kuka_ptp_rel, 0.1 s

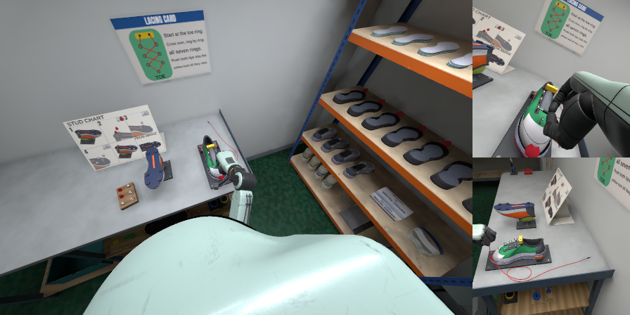R joints 39 -6 125 35 -68 -22, 529 -172 134, 42 13 -90, 90 -20 39, 0, tips 22 46 129, 25 64 131, 8 55 74, -14 52 66. Torso joints 712. Base. Camera 94 -35 822, 51 -28 -81, -48 -88 0

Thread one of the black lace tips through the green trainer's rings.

PTP_REL {A1 2.39, A2 0.83, A3 -2.91, A4 5.07, A5 0.69, A6 -4.42}
